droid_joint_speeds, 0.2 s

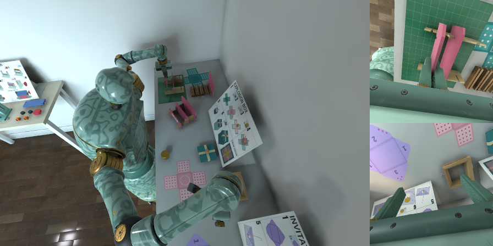R joints 132 51 -94 78 -133 143 152, 554 -364 1080, 0 0 -100, 0 100 0, 110. L joints 116 126 -89 129 136 -128 -32, 238 525 902, 0 0 -100, 99 17 0, 3. Torso joints 204. Base. Camera 493 -461 1727, -9 56 -82, 100 5 -7

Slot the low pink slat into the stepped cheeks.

[0.09, -0.01, -0.04, -0.02, -0.01, 0.06, -0.06, 0.00, 0.16, 0.14, -0.28, 0.06, -0.28, 0.13, -0.16, 1.00, -0.023, 0.000, 0.000, 0.00]
